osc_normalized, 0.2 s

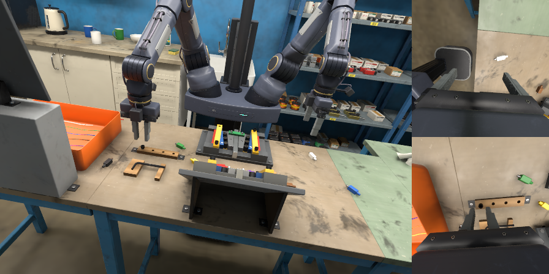R 546 -286 62, 0 0 -100, 0 100 0, 25. L 347 299 102, 0 -1 -100, 100 0 0, 108. Base. Camera 1174 -26 487, -85 -6 -52, -14 99 10

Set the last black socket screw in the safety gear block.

[-0.001, 0.006, -0.036, 0.000, 0.000, 0.000, 0.55, 0.000, 0.000, 0.000, 0.000, 0.000, 0.000, -0.96, 0.000, 0.000, 0.000]
